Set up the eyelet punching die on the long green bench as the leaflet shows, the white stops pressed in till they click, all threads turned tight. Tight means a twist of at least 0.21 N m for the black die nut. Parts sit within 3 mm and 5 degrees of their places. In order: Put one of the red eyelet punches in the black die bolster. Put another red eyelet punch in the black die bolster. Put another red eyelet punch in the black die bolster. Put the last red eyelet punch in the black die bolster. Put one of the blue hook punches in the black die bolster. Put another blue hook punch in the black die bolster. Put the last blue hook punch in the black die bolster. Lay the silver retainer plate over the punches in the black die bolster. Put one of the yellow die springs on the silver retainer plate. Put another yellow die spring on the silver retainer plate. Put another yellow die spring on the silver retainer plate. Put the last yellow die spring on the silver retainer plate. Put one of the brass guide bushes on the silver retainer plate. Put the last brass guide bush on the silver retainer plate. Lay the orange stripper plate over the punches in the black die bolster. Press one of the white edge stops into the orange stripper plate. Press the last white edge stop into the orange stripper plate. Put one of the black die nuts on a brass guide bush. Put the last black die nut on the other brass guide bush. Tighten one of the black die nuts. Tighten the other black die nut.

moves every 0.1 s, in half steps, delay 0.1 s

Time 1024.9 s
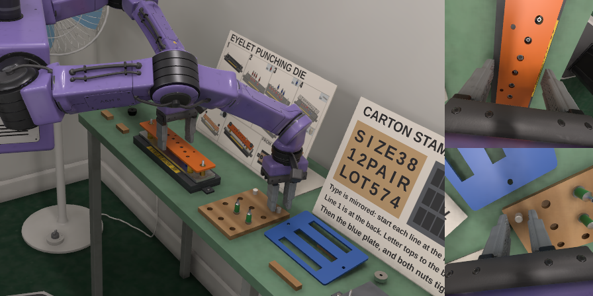C529 R550723576500600500406500465030e487628537 L486714630500600500418500442073e441633696

R500508500500500500477 L499474503e494492506
R500502500 L497464511500494500500e489484512
L495460519500488500500e484484517
L495468526500476500500
R500498500 L497478533500464500474
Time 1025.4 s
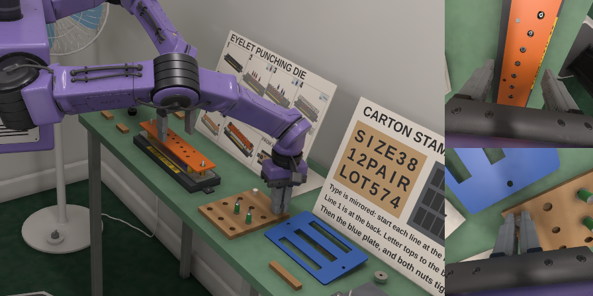C529 R550724576500600500406500465011e487629537 L485708633500600500422500437073e438630699

R500486500500500500496 L495488538500456500500
R500468500 L495494541500454500500
R497438502 L494496544500454500500
R491412508 L492500545501454502500
R469404526 L493500546501456502500
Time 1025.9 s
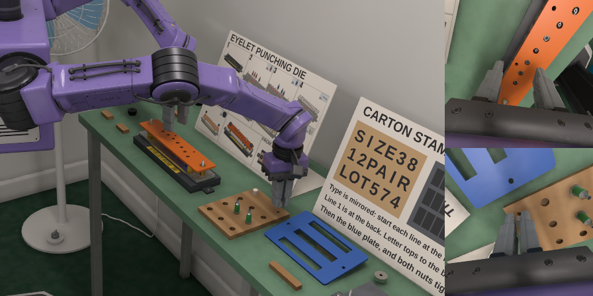C529 R550718576500600500406500465010e487626536 L484706641500600500445500417047e434627702

R443414549 L493500546500456500500
R418444569e474434507 L495498545500454500500e473496524
R405472582e477446519 L493500546500454500500
R397492588e478458530 L493500546500454500500
R397498588e478462540 L495500545500454500500
